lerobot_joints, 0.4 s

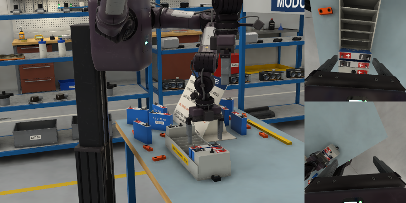R joints 152 55 -146 101 -84 29 121, 454 -381 416, 0 0 -100, 0 -100 0, 110. L joints 88 -7 -117 88 -63 -2 123, 364 -87 126, 0 0 -100, 88 47 0, 110. Torso joints 919. Base. Camera 507 -1556 638, -22 95 -24, 98 22 -3
{"right_j1.pos": 151.5, "right_j2.pos": 55.3, "right_j3.pos": -146.4, "right_j4.pos": 101.3, "right_j5.pos": -83.7, "right_j6.pos": 29.3, "right_j7.pos": 121.3, "right_grip.pos": 100, "left_j1.pos": 87.6, "left_j2.pos": -6.5, "left_j3.pos": -116.7, "left_j4.pos": 87.9, "left_j5.pos": -63.2, "left_j6.pos": -1.7, "left_j7.pos": 122.9, "left_grip.pos": 100, "t1.pos": 919.1, "forward.pos": 0.0, "left.pos": 0.0, "turn_left.pos": 0.0}

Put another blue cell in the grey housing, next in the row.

{"right_j1.pos": 151.4, "right_j2.pos": 55.1, "right_j3.pos": -146.2, "right_j4.pos": 101.2, "right_j5.pos": -83.7, "right_j6.pos": 29.4, "right_j7.pos": 121.4, "right_grip.pos": 100, "left_j1.pos": 92.4, "left_j2.pos": 3.1, "left_j3.pos": -118.3, "left_j4.pos": 94.0, "left_j5.pos": -61.5, "left_j6.pos": 0.4, "left_j7.pos": 108.2, "left_grip.pos": 100, "t1.pos": 919.0, "forward.pos": -0.1, "left.pos": 0.0, "turn_left.pos": 0.0}
